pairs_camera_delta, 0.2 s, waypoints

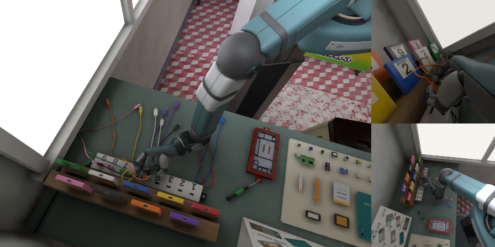R -128 174 732, -37 90 -23, -91 -40 -7, 5, tips 19 33 107, 18 59 108, 6 46 62. Base. Camera 1599, 7 -45 -89

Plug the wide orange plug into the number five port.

position x=+0 y=+1 z=+3 grip=-4 thumb thumb_x=+0 thumb_y=+9 thumb_z=-5 index index_x=+2 index_y=-10 index_z=-6 middle middle_x=+0 middle_y=+0 middle_z=+0 | base forward=+0 left=+0 turn_left=+0.0
